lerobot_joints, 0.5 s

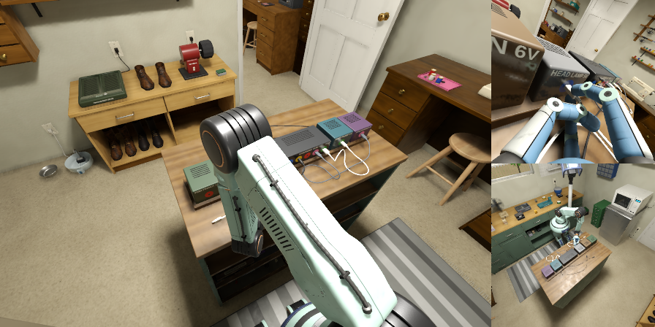R joints -11 55 132 -125 99 -80, 450 -108 913, 73 -68 -2, -68 -73 3, 15, tips 0 28 102, 9 0 142, -9 0 142. Torso joints 278. Base. Camera 44 176 1527, 60 -28 -75, -43 -90 0
{"j1.pos": -11.5, "j2.pos": 55.2, "j3.pos": 132.2, "j4.pos": -124.5, "j5.pos": 98.8, "j6.pos": -80.4, "grip.pos": 11, "thumb_x.pos": 0.0, "thumb_y.pos": 28.0, "thumb_z.pos": 101.6, "index_x.pos": 8.9, "index_y.pos": -0.1, "index_z.pos": 141.7, "middle_x.pos": -9.5, "middle_y.pos": 0.1, "middle_z.pos": 141.9, "t1.pos": 278.5, "forward.pos": 0.0, "left.pos": 0.0, "turn_left.pos": 0.0}

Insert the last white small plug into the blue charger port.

{"j1.pos": -11.6, "j2.pos": 55.3, "j3.pos": 132.5, "j4.pos": -124.3, "j5.pos": 99.1, "j6.pos": -80.2, "grip.pos": 19, "thumb_x.pos": 0.0, "thumb_y.pos": 28.0, "thumb_z.pos": 102.6, "index_x.pos": 17.9, "index_y.pos": 4.2, "index_z.pos": 141.1, "middle_x.pos": -18.5, "middle_y.pos": 4.4, "middle_z.pos": 141.4, "t1.pos": 278.4, "forward.pos": -0.1, "left.pos": 0.0, "turn_left.pos": 0.0}
